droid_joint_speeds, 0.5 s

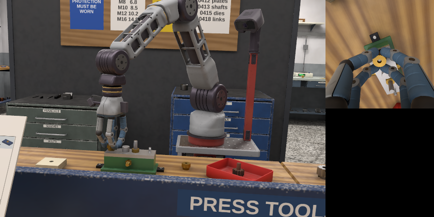R joints 34 29 98 0 52 166, 771 -315 78, 0 0 -100, -94 35 0, 2, tips 19 -9 146, 18 9 146, -18 8 146, -18 -8 146. Torso joints 356. Camera 1750 -81 363, -98 -8 -17, -9 100 3

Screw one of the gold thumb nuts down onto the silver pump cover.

[0.00, -0.02, 0.00, -0.01, 0.01, -1.38, 0.89, 0.001, -0.003, 0.002, 0.000, 0.002, 0.002, 0.000, 0.002, 0.001, 0.000, -0.004, 0.002, 0.000]
